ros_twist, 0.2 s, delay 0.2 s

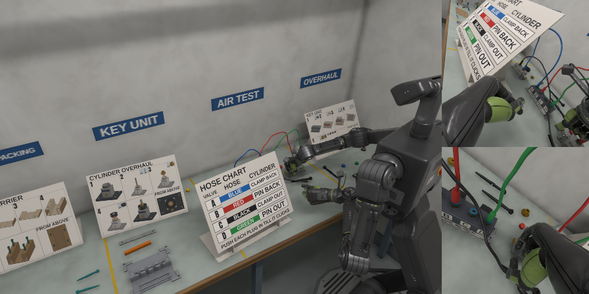R 545 32 58, 0 -1 -100, 95 -33 0, 7, tips 18 31 106, 18 63 107, 7 43 75, -10 40 66, -21 39 59. L 365 140 123, 85 -32 -42, -35 -94 1, 0, tips 30 -57 118, 19 -40 121, 7 -45 62, -10 -43 56, -22 -42 51. Base. Camera -277 1101 1055, 69 -50 -52, -61 -79 -5

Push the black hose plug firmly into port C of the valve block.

right_twist: {linear: {x: -0.029, y: 0.015, z: -0.032}, angular: {x: -0.04, y: 0.02, z: -0.45}}
right_gripper: {position: 0.007}
right_thumb: {thumb_x: 0.000, thumb_y: 0.000, thumb_z: 0.000}
right_index: {index_x: 0.000, index_y: 0.000, index_z: 0.000}
right_middle: {middle_x: 0.000, middle_y: 0.000, middle_z: 0.000}
right_ring: {ring_x: 0.000, ring_y: 0.000, ring_z: 0.000}
right_little: {little_x: 0.000, little_y: 0.000, little_z: 0.000}
left_twist: {linear: {x: 0.000, y: 0.000, z: 0.000}, angular: {x: 0.00, y: 0.00, z: 0.00}}
left_gripper: {position: 0.000}
left_thumb: {thumb_x: 0.000, thumb_y: 0.000, thumb_z: 0.000}
left_index: {index_x: 0.000, index_y: 0.000, index_z: 0.000}
left_middle: {middle_x: 0.000, middle_y: 0.000, middle_z: 0.000}
left_ring: {ring_x: 0.000, ring_y: 0.000, ring_z: 0.000}
left_little: {little_x: 0.000, little_y: 0.000, little_z: 0.000}
cmd_vel: {linear: {x: 0.000, y: 0.000}, angular: {z: 0.00}}
